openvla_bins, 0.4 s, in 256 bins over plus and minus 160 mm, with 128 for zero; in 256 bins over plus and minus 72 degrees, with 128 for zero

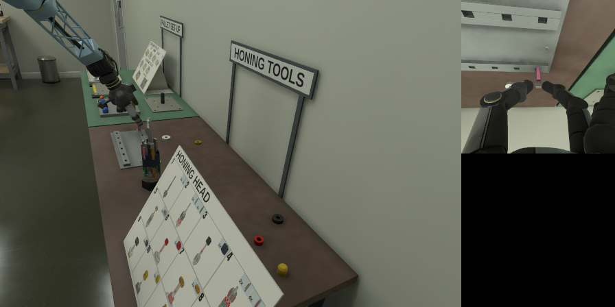R -416 -155 1255, 30 68 67, -47 -51 72, 16, tips 0 -22 176, 30 125 157, 0 18 178, -30 124 157. Camera 580, 9 -87 -48

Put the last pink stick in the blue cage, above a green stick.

128 129 129 128 128 128 0 128 130 129 128 128 128 128 125 128 128 128 128
